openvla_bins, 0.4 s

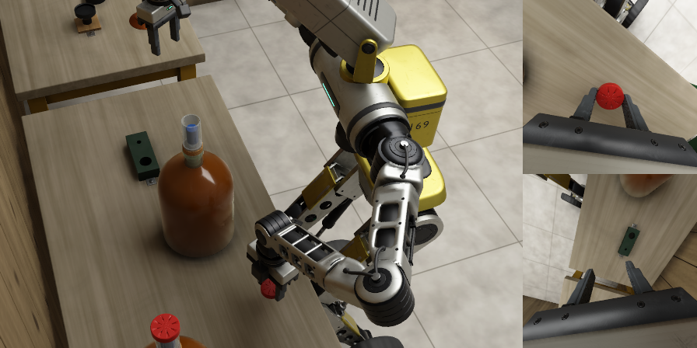R -221 -303 1632, -2 66 75, -59 60 -54, 56. L 21 245 1542, -2 66 75, 66 57 -48, 45. Base. Camera 2079, 2 -66 -75

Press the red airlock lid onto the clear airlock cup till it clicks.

128 128 128 128 128 128 129 105 72 86 128 127 128 78 128 128 128
